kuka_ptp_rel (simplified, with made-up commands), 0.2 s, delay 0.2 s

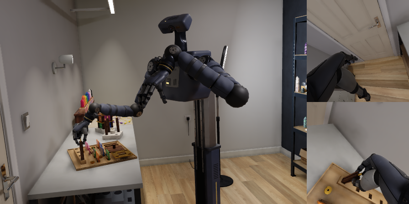R joints 14 28 -7 94 19 -69 17, 569 -345 138, 0 0 -100, 99 -15 0, 6, tips 15 32 125, 15 62 126, 6 43 74, -10 40 66, -21 39 60. L joints 41 63 -13 129 64 -100 40, 457 320 435, 0 0 -100, -100 0 0, 96, tips 15 12 123, 21 -106 124, 4 -106 125, -13 -107 122, -28 -104 102. Torso joints 909. Base. Camera 1071 1307 625, -52 -84 -16, -84 54 -6

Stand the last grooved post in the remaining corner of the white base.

R: GRIP(0.0)
R: SET_thumb({thumb_x 1.0, thumb_y 9.9, thumb_z -4.5})
R: SET_index({index_x 1.6, index_y -9.8, index_z -4.4})
R: SET_middle({middle_x 0.1, middle_y -0.1, middle_z -2.5})
R: SET_ring({ring_x 0.1, ring_y 0.6, ring_z -2.5})
R: SET_little({little_x 0.8, little_y -0.2, little_z -2.2})
